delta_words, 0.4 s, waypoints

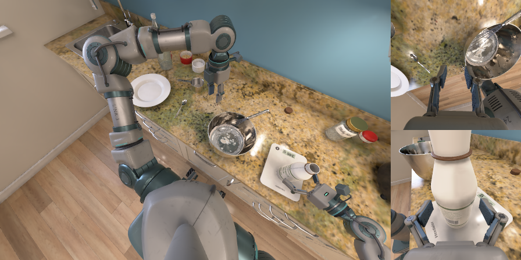R 399 562 74, -50 34 80, 85 0 53, 96. L 80 421 362, 5 100 -8, 55 -9 -83, 40. Base. Camera 643, 0 90 43, 100 0 0

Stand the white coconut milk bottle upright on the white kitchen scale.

R right 2 up 2 near 4 tipaway 0 close 1 L right 0 B500500500
